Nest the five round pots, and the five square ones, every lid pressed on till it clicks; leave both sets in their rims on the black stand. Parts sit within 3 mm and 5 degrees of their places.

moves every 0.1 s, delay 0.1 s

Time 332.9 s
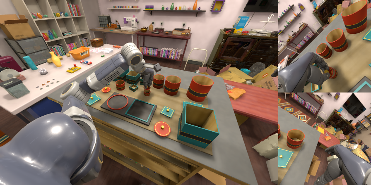C540 R606542313500600500558500582096t515488623i521606624m504606625r487607622l472604602e613548244 L510587370500600500444500417005t516467624i523447625m506447626r490458556l478458551e429574334 E536540

Li500503500r500499500
hold
hold
hold
L500502499
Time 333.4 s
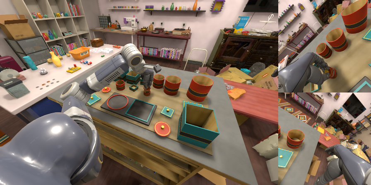C540 R606542313500600500558500582096t515488623i521606624m504606625r487607622l472604602e613548244 L511587370500600500444500417005t516467624i524447626m507446626r490457557l478458551e429575334 E536540

L501504501
L501505502
L501505501
L501506500
L501506499
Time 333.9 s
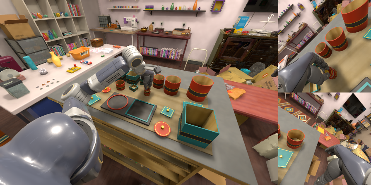C540 R606542313500600500558500582096t515488623i521606624m504606625r487607622l472604602e613548244 L511590371500600500444500417005t516467624i524447626m507446626r490457557l478458551e429577334 E536540

L500506499
L499506499e499499499
L499506499e499500499
L500506499
L500507499t498491497i499503498m499506497
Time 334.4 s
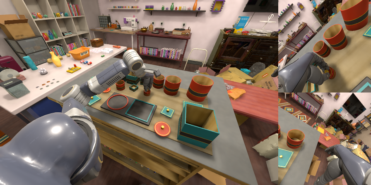C540 R606542313500600500558500582096t515488623i521606624m504606625r487607622l472604602e613548244 L511593371500600501444501417005t516467624i524447626m506447626r490457557l478458551e428578333 E536540

L500510499t499490497
L500510499499500501500t499489497m499506497r500500499
Lt501488497i499504499
hold
hold
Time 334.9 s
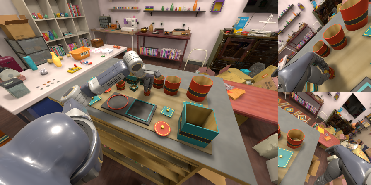C540 R606542313500600500558500582096t515488623i521606624m504606625r487607622l472604602e613549245 L511594372500600501444500417004t515467624i524448625m505447625r490457556l478458551e429578334 E536540

L499504499t501491498i499503499m500505498
L499499499t500497499i500501499m500502499
L499497499503500500500t500501500i500499500m500499500
L499495498505500499500t500502500i500498500m500498500
L499495497504500499500t500503500i500496500m500497500
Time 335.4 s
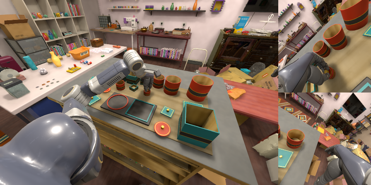C540 R606542313500600500558500582096t515488623i521606624m504606625r487607622l472604602e613548244 L511593371500600503444502417007t515468624i524447625m505446625r490457556l478458551e428578333 E536540

Lt500504500i500496500m500496500
hold
Lt500499500i500494500m500495500r500500503l500501501
L500500499t500494500i500504500m501505500r500503510l501503508
Lt500493500i500504500m501505500
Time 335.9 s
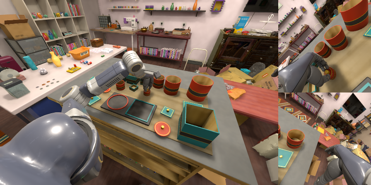C540 R606542313500600500558500582096t515488623i521606624m504606625r487607622l472604602e613548244 L511592371500600505444504417015t515471624i524441625m506441625r490458557l478459552e428578333 E536540

Lt500494500
Lt500499500i499505500m500501499r500500502
Lt500496499i499501500m500503499
Lt500492497i499503498m499505497r500499498l500499498
Lt500493498i499501499m499504498r500500497
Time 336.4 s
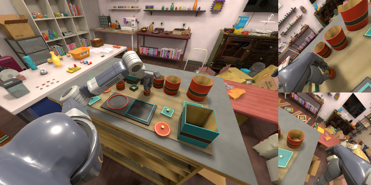C540 R606542313500600500558500582096t515488623i521606624m504606625r487607622l472604602e613548244 L511592371500600505444504417007t515467625i524446626m507445626r490460566l479461559e428578333 E536540

Lt500492498i500503499m500505498l501500497
Lr500500497l501500498
L500498499r500500497l500500498
L500496499t500493498i499503499m499505498l500499498
L498490500r500499498
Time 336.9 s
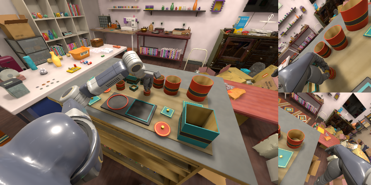C540 R606542313500600500558500582096t515488623i521606624m504606625r487607622l472604602e613548244 L511592371500600505444504417005t515466624i524447625m507445626r490460561l479461555e428578333 E536540

L493482502500498500500
L482475505500495500500
L471472509500492499500r500499498l500499499e486484495
L464474512501489499500
L459479513500488499500
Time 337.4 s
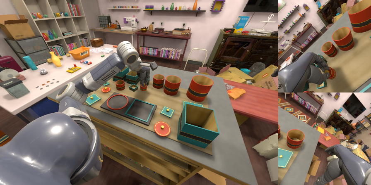C540 R606542313500600500558500582096t515488623i521606624m504606625r487607622l472604602e613548244 L502581374501600505452505412005t515466624i524447625m506445626r490459559l479459554e423571331 E536540

L457483514500488499500
L456486515500487500500e482494488
L455489515500487500500e482494487
L457492514500487499500e484497487
L463496512501489499500
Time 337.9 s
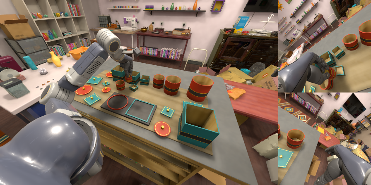C540 R606542313500600500558500582096t515488623i521606624m504606625r487607622l472604602e613548244 L478573383501600505474505404005t515466624i524447625m506445626r490458558l479459553e413569324 E536540

L472501509501492500500
L485507505500495501500
L496510501
L500509499
L500506498
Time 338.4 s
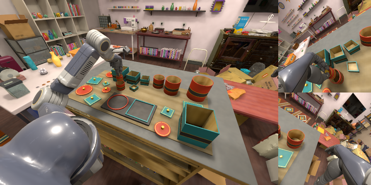C540 R606543313500600500558500582096t515488623i521606624m504606625r487607622l472604602e613549244 L468576387501600505485505401005t515466624i524447625m506445626r490458558l479459553e411572321 E536540

L500503498
hold
hold
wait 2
Lt499493498
L501499498
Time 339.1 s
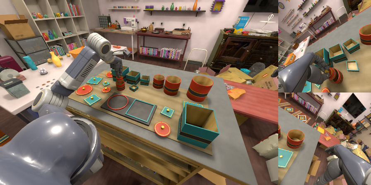C540 R606543313500600500558500582096t515488623i521606624m504606625r487607622l472604602e613549244 L468578387500600505485505401005t515466624i524447625m506445626r490458558l479459553e411573321 E536540

hold
hold
hold
L501501498501500502500
L501504497501500503500
L501508498501500503500
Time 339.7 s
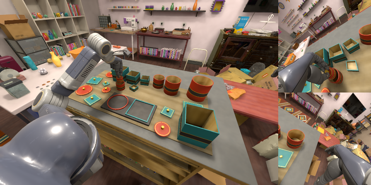C540 R606542313500600500558500582096t515488623i521606624m504606625r487607622l472604602e613549244 L469579386498600506484506401005t515466624i524447625m506445626r490458558l479459553e411573321 E536540

L500513498
L500520499e496511494
L500525499
L500520498
L500511498
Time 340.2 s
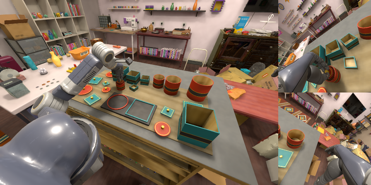C540 R606542313500600500558500582096t515488623i521606624m504606625r487607622l472604602e613548244 L469588386497600507484506401005t515466624i524447625m506445626r490458558l479459553e410578318 E536540

L500506499
L500504499
hold
hold
hold
